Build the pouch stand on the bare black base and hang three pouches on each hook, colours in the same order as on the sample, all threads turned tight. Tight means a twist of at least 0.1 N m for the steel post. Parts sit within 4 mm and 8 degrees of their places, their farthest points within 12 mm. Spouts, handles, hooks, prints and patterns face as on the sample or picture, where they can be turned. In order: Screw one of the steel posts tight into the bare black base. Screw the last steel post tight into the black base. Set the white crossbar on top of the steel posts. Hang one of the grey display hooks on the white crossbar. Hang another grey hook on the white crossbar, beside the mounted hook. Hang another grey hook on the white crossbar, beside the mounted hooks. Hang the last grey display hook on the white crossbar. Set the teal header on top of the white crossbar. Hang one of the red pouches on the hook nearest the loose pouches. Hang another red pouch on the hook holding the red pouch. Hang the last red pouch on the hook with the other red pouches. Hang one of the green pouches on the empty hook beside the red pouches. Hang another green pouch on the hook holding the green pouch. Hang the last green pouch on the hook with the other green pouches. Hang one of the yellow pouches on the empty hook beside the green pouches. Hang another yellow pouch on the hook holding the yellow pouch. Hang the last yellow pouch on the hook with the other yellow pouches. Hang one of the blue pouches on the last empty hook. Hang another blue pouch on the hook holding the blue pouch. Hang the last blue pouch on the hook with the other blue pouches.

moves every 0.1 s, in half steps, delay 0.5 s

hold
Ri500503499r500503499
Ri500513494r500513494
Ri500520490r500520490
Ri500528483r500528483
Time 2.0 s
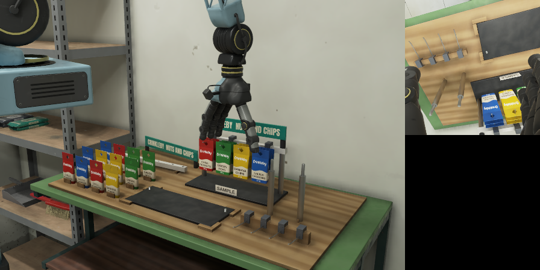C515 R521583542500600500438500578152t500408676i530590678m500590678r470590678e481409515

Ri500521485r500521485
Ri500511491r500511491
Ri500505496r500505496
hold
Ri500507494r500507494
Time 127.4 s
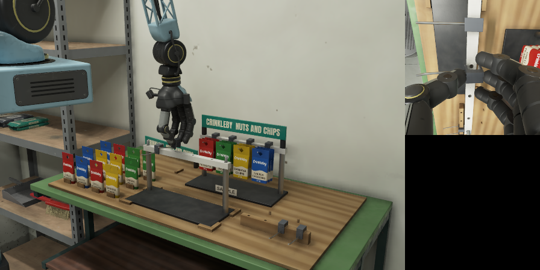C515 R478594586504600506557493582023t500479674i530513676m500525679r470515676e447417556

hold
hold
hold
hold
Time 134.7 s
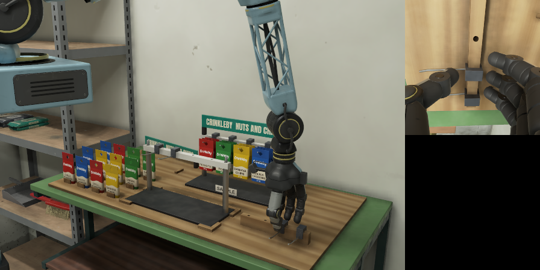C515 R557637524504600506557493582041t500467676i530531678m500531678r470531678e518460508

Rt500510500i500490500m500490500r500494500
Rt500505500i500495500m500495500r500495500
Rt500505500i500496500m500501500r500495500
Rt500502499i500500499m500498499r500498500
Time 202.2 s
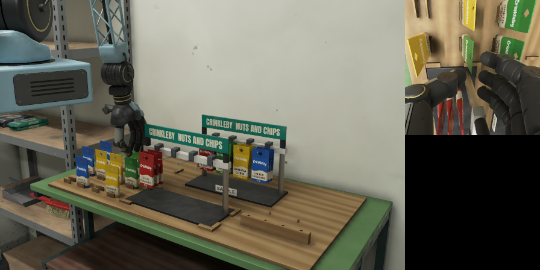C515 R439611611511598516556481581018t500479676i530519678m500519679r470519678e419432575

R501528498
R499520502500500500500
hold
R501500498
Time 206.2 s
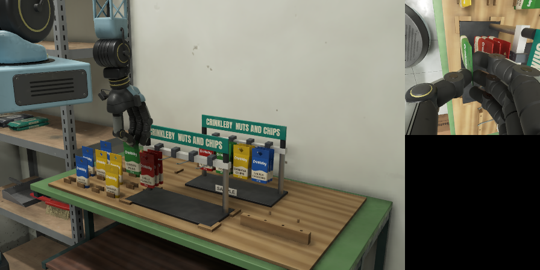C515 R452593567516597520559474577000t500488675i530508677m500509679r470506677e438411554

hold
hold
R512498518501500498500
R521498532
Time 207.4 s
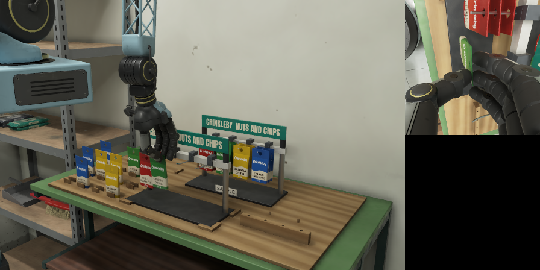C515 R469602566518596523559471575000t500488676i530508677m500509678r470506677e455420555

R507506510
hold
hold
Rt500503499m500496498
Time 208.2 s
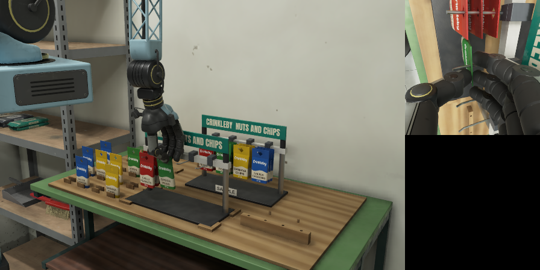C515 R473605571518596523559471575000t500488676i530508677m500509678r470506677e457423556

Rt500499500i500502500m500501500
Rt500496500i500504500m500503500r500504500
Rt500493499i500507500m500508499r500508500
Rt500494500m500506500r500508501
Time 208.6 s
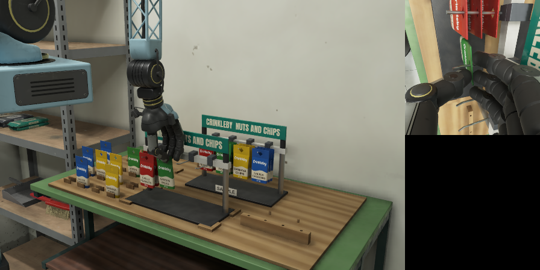C515 R473604571518596523559471575000t500487676i530508677m500510679r470506677e457423556

Rt500497500i500505501m500504500r500507501
Rr500504501
hold
Ri500501500
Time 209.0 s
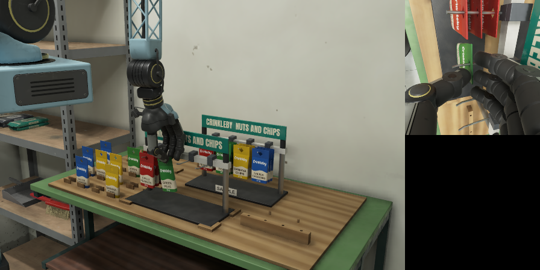C515 R473604571518596523559471575007t500483676i530512677m500513678r470510677e457423556

hold
hold
hold
hold
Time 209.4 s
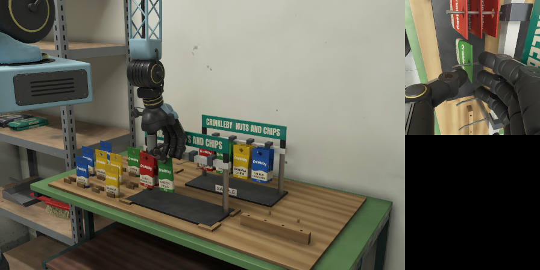C515 R473604571518596523559471575014t500480676i530517678m500517678r470517678e457423556

hold
hold
hold
hold
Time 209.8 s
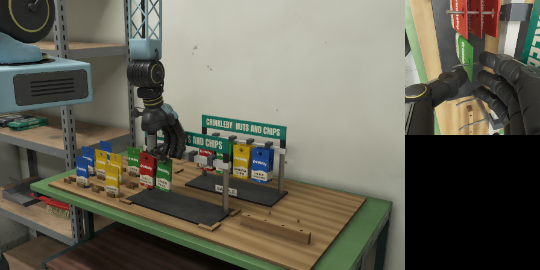C515 R473604571518596523559471575014t500480676i530517678m500517678r470517678e457423556

hold
hold
hold
R496476492
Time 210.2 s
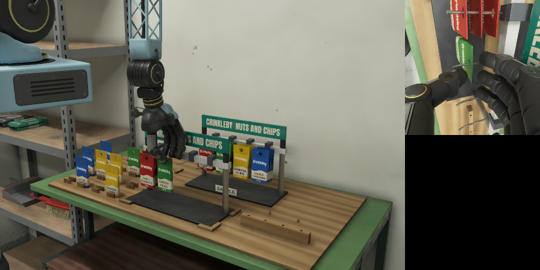C515 R473604571518596523559471575014t500480676i530517678m500517678r470517678e457423556

R485456487t500498500i500502500m500502500r500502500
R459458495r500503500
R432476513499498502500m500502500
R419494541496498502500
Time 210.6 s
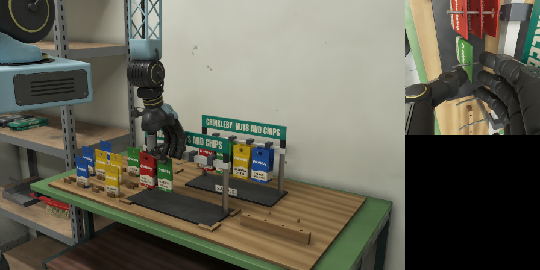C515 R473604571518596523559471575014t500480676i530517678m500517678r470517678e457423556

R417504558
R416506563496498502500
R416506563
R419506565499498502500
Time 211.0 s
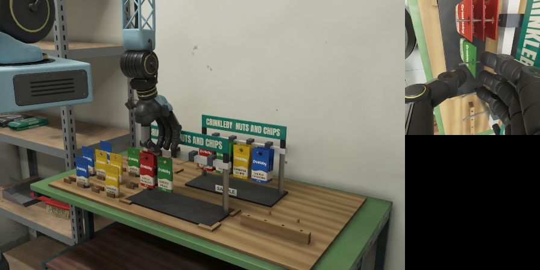C515 R465596571518596523559471576017t500479676i530519678m500519678r470519678e448415554

R421506566499498502500
R431508573498498503500
R446510582496498502500
R482514590496496502500
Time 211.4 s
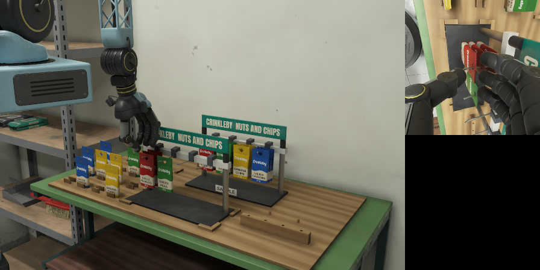C515 R447598584516596521558474577018t500478676i530519678m500519678r470520678e429416562

R518518592498496503500
R553518584498498503500
R571518575
R574518572499498502500
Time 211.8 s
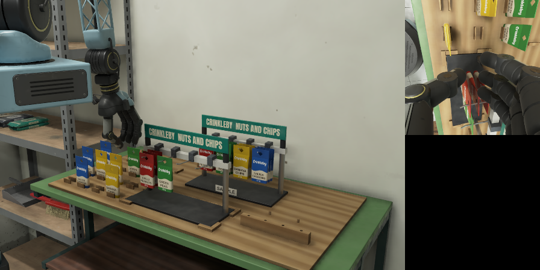C515 R432599600514597519557476578018t500478676i530519678m500519678r470520678e410419567

R569522569
R554532551499498502500
R535538530
R515526513
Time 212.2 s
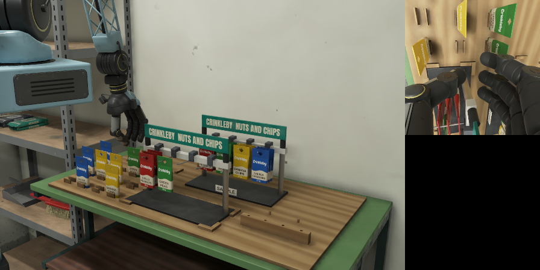C515 R442604620512598516556480580018t500478676i530519678m500519678r470520678e413427573

hold
hold
hold
R502508504495500504500
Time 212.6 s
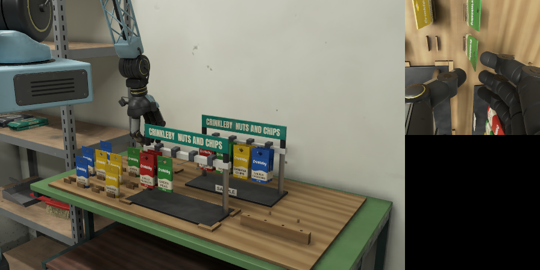C515 R452610630511598515556482581018t500478676i530519678m500519678r470520678e421437578

R504518508490500507500
R505524506490500507500
R505528503494500505500
R502528501
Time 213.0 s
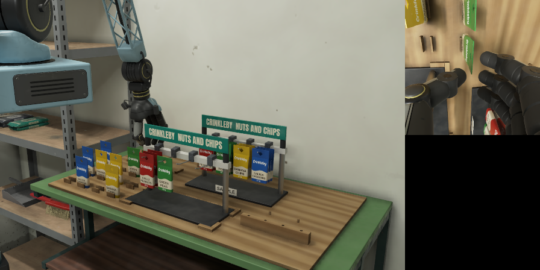C515 R452611630511598516556481581018t500478676i530519678m500519678r470520678e422438578

R501528498
R500516500
hold
hold
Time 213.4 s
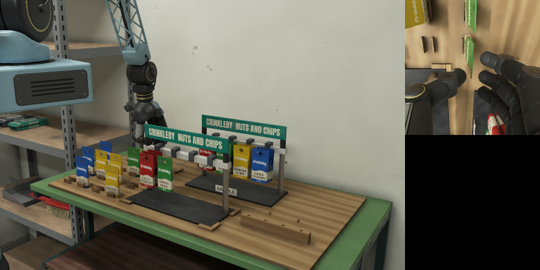C515 R453616632506599509556489582018t500478676i530519678m500519678r470520678e425444580

Rt500502500i500498500m500497500r500499500
R501500498t500505500i500495500m500494500r500496500
Ri500495500
Rt500505500i500495500m500494500r500496500
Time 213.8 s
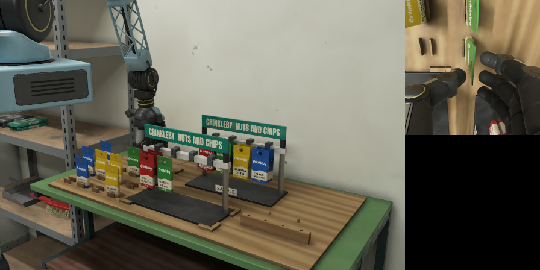C515 R453620632506599509556489582018t500478676i530519678m500519678r470520678e426447582

Rt500505500i500495500m500494500r500496500
Rt500505500i500495500m500494500r500496500
R500500500t500505500i500495500m500495499r500496500
Rt500505500i500495500r500495500
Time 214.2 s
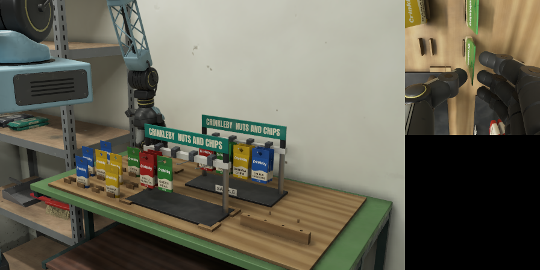C515 R453620632506599509556489582010t500482676i530516678m500515679r470517678e426447582

Rt500499500m500499499r500495500
Ri500499499r500495500
Rt500503499i500498499m500497499r500500499
Rt500507498m500496499r500500499
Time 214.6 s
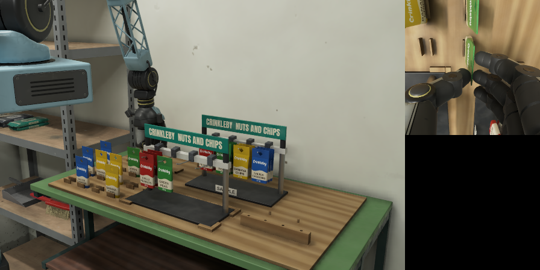C515 R453620632506599509556489582000t500487676i530510678m500509679r470513678e426447582

Ri500497499
hold
Rm500495498
hold
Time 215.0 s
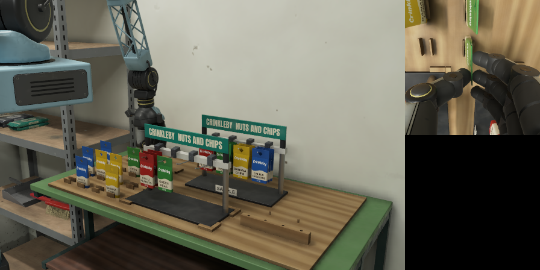C515 R453620632506599509556489582000t500486676i530508678m500509678r470508678e426447582

hold
R498474499
R496448495
R483438473501500498500
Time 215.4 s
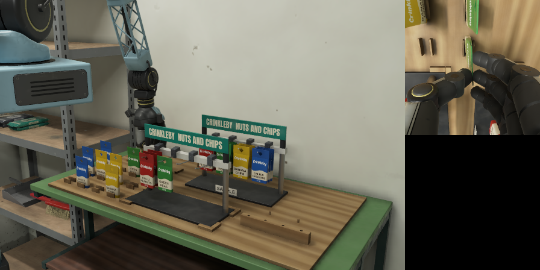C515 R453620632506599509556489582000t500489676i530507678m500510679r470508677e426447582

R467444450501502498500
R456448437504502498500
R451448431504502498500
R450446425502502497500
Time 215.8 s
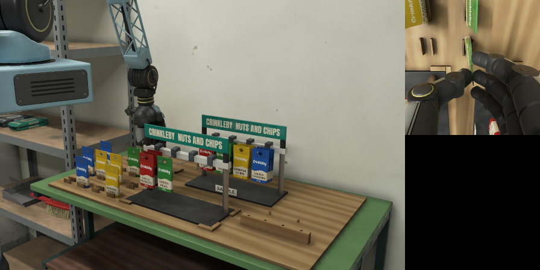C515 R453615631506599509556489582000t500489676i530507678m500510679r470508677e425442580

R449446424502502497500
R447446426502502497500
R450448425502502497500
R460454418505502496500
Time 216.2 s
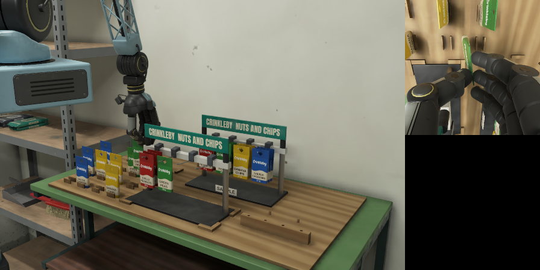C515 R444603619508599512557485581000t500489676i530506678m500510679r470508677e420427572

R474462413505502496500
R507484411503502495500
R537506413503502495500
R559526424504502498500
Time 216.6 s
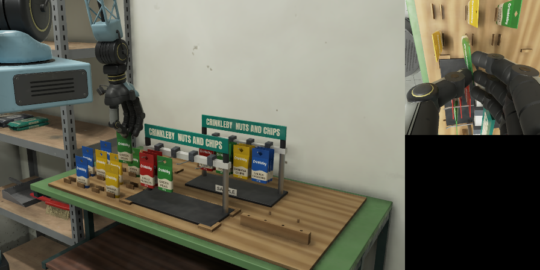C515 R433591603511598515558482579000t500489676i530506678m500510679r470508677e410413562

R572538436504502498500
R576542439
R575542440504500498500
R575542440504502498500
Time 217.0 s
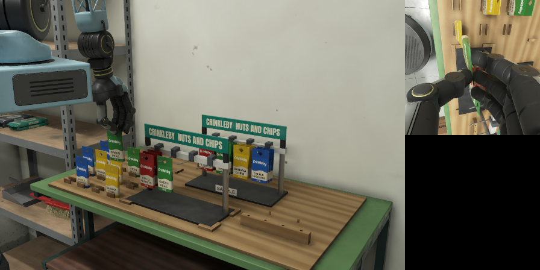C515 R433587584515597519558476578000t500489676i530506678m500510679r470508677e413406556

R575540440504502498500
R564534448504502498500e579544500
R551526460504502498500e559536500
R528514478e533522499
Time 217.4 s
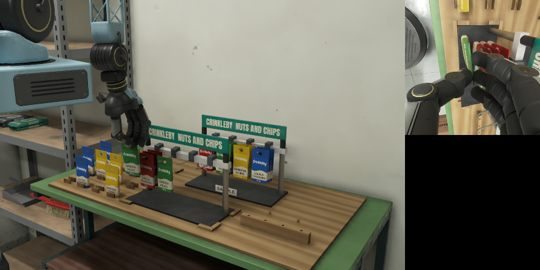C515 R451597568517596522558472576000t500489676i530506678m500510679r470508677e436414558

Re510508500
R500500500500500497500
hold
hold
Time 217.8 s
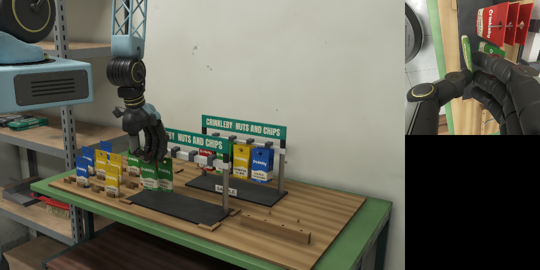C515 R463603559518595524559470575000t500489676i530506678m500510679r470508677e454423558

R512498514
R522494528
R521496530
R516498526
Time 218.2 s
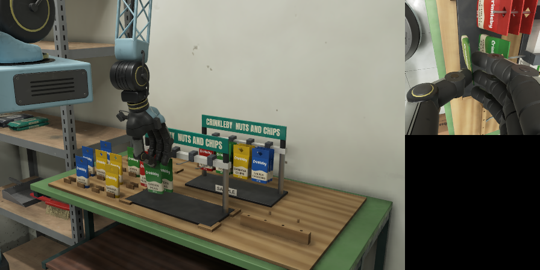C515 R464604558519595524559469575000t500489676i530506678m500510679r470508677e454424559

R515500520
R513502519
R513506519
R513506519t500504498i500499500m500494497
